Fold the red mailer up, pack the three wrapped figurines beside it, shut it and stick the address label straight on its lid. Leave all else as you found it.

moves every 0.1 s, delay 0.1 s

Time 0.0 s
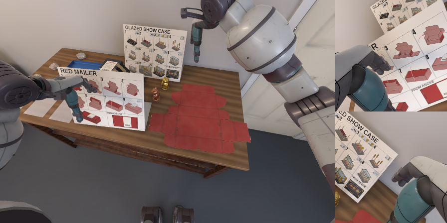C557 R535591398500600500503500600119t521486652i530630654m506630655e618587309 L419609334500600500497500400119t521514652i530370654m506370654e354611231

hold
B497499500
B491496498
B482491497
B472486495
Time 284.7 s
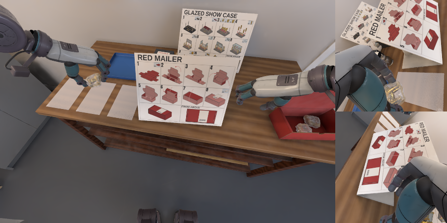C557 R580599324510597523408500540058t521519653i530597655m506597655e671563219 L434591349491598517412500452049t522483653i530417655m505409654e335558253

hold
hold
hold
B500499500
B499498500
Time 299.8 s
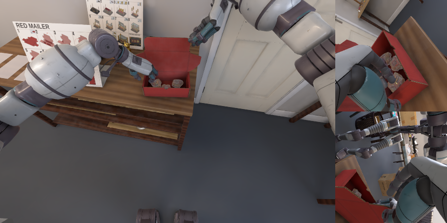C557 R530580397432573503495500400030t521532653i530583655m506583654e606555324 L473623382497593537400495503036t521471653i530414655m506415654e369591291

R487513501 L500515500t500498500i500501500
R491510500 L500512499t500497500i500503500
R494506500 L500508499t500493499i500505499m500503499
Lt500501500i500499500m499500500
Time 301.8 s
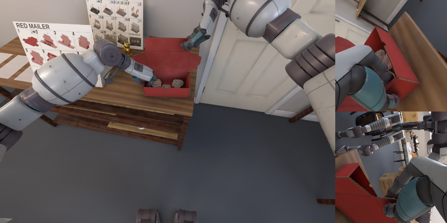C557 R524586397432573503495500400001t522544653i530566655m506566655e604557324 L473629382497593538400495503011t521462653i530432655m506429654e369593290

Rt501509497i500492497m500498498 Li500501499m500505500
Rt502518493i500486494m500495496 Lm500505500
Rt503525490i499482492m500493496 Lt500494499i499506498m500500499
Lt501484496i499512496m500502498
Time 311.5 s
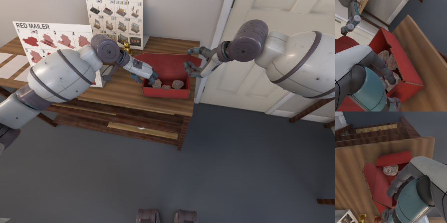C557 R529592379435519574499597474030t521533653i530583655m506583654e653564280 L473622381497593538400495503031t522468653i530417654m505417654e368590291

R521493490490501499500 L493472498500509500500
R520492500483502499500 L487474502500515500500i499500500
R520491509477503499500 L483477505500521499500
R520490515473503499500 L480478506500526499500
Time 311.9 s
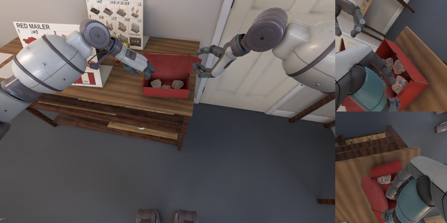C556 R539589378438536570498588453030t521533653i530583655m506583654e654559280 L468610381506592538403496524031t522468653i530417654m505417654e366584293

R520490517471503498500 L479478507501528499500
R519490518470503498500e477486535 L479477507501528499500
R517492518470503499500e474487536 L479477507500528499500
R512496518470503499500e469491538 L481479509500529499500
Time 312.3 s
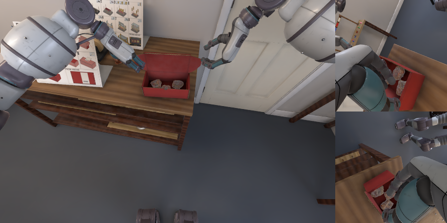C557 R548586384442564550497560420030t521533653i530583655m506583654e646554293 L460600383523591534421497562031t522468653i529417654m505417654e368579299

R506502518470503498500e464495539 L485481512500529499500
R501506518471504498500e460496540 L490485516500528500500
R498508517472504498500 L496489520501528500500e527478533
R498508514477503498500 L500492522501529500500e526465534
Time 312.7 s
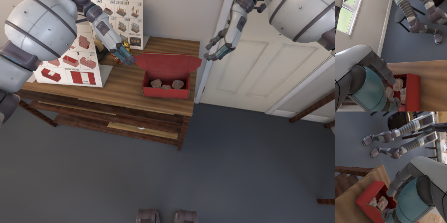C557 R550589389445580521493521402030t521533653i530583655m506583654e630552309 L456593389538590522454497589031t522468653i529417654m505417654e378572310

R498506510484502498500 L502492523501529500500e527456534
R499503505491501499500 L503492523501527500500e529455531
L504494521501525500500e531456529
R500500500 L503495518501521500500e527456523
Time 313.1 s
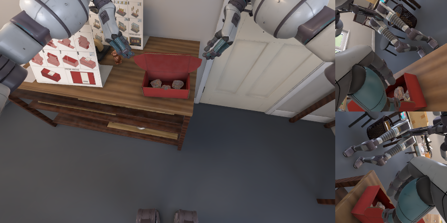C557 R549591391446584509491505400030t521533653i530583655m506583654e622552315 L457590398546589506494497600031t522468653i529417654m505417654e390554324

L502496513501515501500e519460514
L500497508501508501500e511473508
L499499503501503501500e504488503
hold
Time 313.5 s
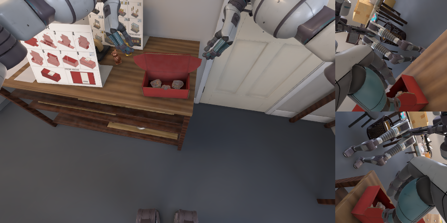C557 R549591391446584509491505401030t521533653i530583655m506583654e622552315 L458589401546589500509496600031t522468653i529417654m505417654e396542328

hold
hold
hold
hold
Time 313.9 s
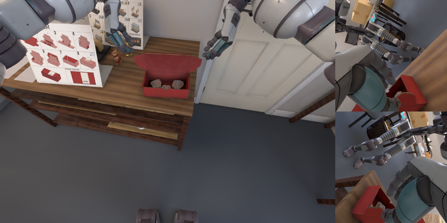C557 R549591392446584509491505401030t521533653i530583655m506583654e622552315 L458589401545589500509495600031t522468653i529417654m505417654e396542328

R501500500 L501501500
hold
hold
hold
R498504501500498500500 L502504498501502500500
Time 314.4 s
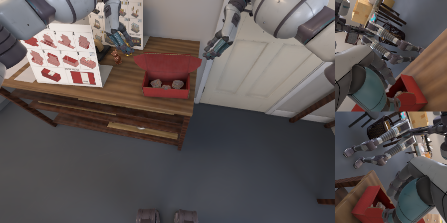C557 R549591392446584509491505401030t521533653i530583655m506583654e622552315 L458589401545589500509495600031t522468653i529417654m505417654e396542328

R495508501501495500500 L504509497501503500500
R490514502501494499500 L507515496501503500500
R487518503501495499500 L509519497501502500500
R487521502501497499500 L510521498
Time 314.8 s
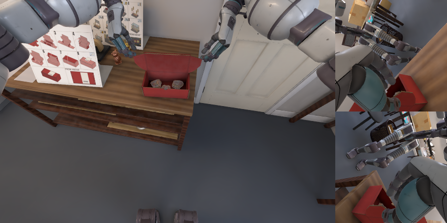C557 R546596392446584506499507400030t521533653i530583655m506583654e618554317 L461595400545589500513493599031t522468653i529417654m505417654e396546328

R488520501 L510520499500501500500e505507502
R491515501 L508515500
R494509501 L505509500
R496504500
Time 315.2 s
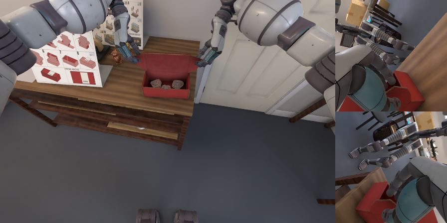C557 R542603393446584506500507400030t521533653i530583655m506583654e615557318 L464602400545589500514494599031t522468653i529417654m505417654e398548329

hold
hold
hold
Rt500501500i500498500m500498500 Li500501500m500501500
Rt500504500i500494500m500495500 Lt500496500i500505500m500504500
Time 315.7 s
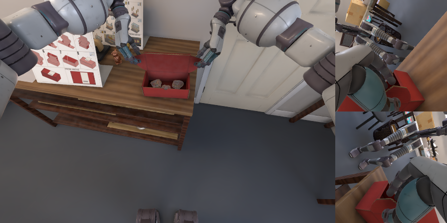C557 R541603393446584506500507400029t521533653i530583655m506583654e615558318 L464602400545589500514493599030t522468653i529417654m505417654e398548329

hold
Rt500504500i500494500m500495500 Li500505500m500504500
Rt500504500i500494500m500495500 Lt499497500i500505500m500504500
Ri500494500m500495500 Lt499497500i500505500m500504500
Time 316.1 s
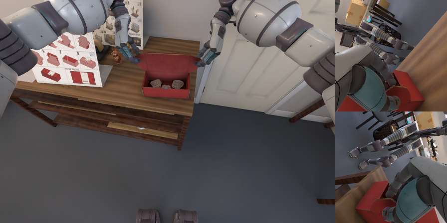C557 R541603393446584506500507400018t522538653i530575655m506577654e615558318 L464602400545589500514493599021t522464653i529423655m505422654e398548329

Rt500504500i500494500m500495500 Lt500497500i500505500m500504500
Rt500504500i500494500m500495500 Lt500497500i500505500m500504500
Rt500504500i500494500m500495500 Lt500497500i500505500m500504500
Rt500504500i500494499m500495500 Lt500496500i500505500m500504500
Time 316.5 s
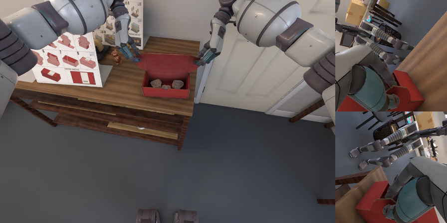C557 R541603393446584506500507400006t522542653i530568655m506571655e615558318 L464602400545589500514493599012t521460653i529429655m505427654e398548329

Rt500504500m500495500 Li500505500m500505500
Rt499504500m500495500 Lt500496500i500505500m500505500
Rt500504499i500496499m500499499 Lt500496500m500505500
Rt501513495i500490496m500498497 Lt500496500m500504500
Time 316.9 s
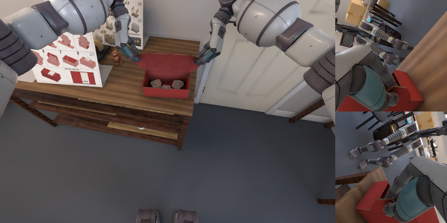C557 R541603393446584506500507400000t522545654i530565655m506566655e615558318 L464602400545589500514493599002t522456653i529434655m505433654e398548329

Rt502522491i499484493m500495496 Lt499500500i500502499m501500500
Rt503524491i499483493m500494497 Lt501492497i500508497m501502499
Ri499483493m501494498 Lt502482493i500514494m501505497
Lt503476490i499517492m500507496
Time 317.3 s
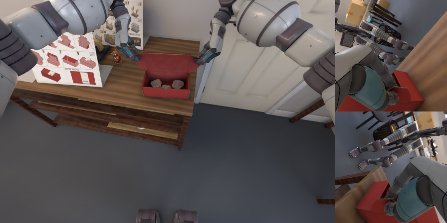C557 R541603393446584506500507400000t522547653i530564655m506565653e615558318 L465602400545589500514493599000t522454652i530436654m506435654e398548329

Lt503477491
Rt502523491m500494497 Li499517493
L500500500
hold
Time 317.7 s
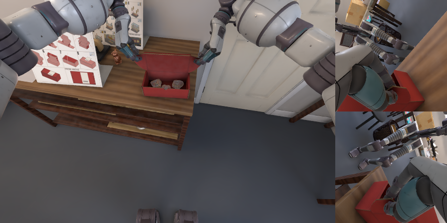C557 R541603393446584506500507400000t522547653i531564655m506565653e615558318 L464602400545589500514493599000t521453652i527436654m506435653e398548329

hold
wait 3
R500500498500504501500 L500500498500496499500
R500501496500508501500e513501492 L500500496500492499500
R499501493500513501500e520502487 L500501493500487499500
